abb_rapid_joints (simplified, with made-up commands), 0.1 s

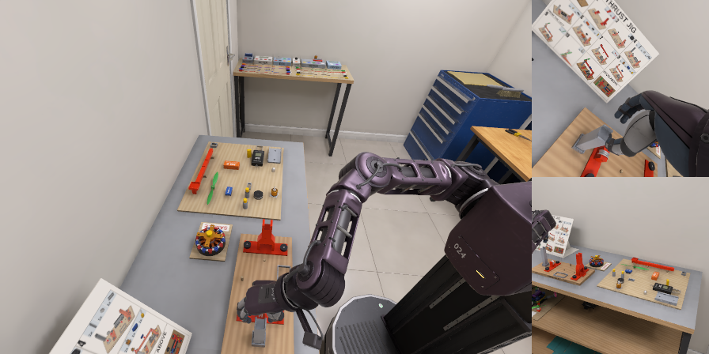R joints 104 4 -111 65 74 -71 82, 637 19 1038, -1 -2 -100, 96 -28 -1, 34, tips 12 16 104, 20 62 105, 5 62 105, -8 34 56, -18 33 50. Torso joints 683. Base. Camera 683 207 1614, -16 -73 -66, -98 18 4
MoveAbsJ [104.0,4.3,-111.2,64.7,74.2,-71.3,81.5], v10, fine, tool0;
g_MoveTo 34.0;
Set_thumb [12.5,15.9,104.3];
Set_index [20.0,62.5,105.1];
Set_middle [5.0,62.4,105.0];
Set_ring [-8.1,34.0,55.5];
Set_little [-18.1,32.9,49.8];
Set_torso [683.1];
Set_base [0.0,0.0,0.0];

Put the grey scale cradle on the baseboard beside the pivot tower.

MoveAbsJ [104.0,4.6,-111.2,65.0,74.2,-71.3,81.6], v20, fine, tool0;
g_MoveTo 33.7;
Set_thumb [12.4,16.1,104.3];
Set_index [20.1,62.5,105.0];
Set_middle [5.0,62.3,105.0];
Set_ring [-8.1,34.0,55.6];
Set_little [-18.1,32.9,49.4];
Set_base [1.0,-4.4,-0.4];
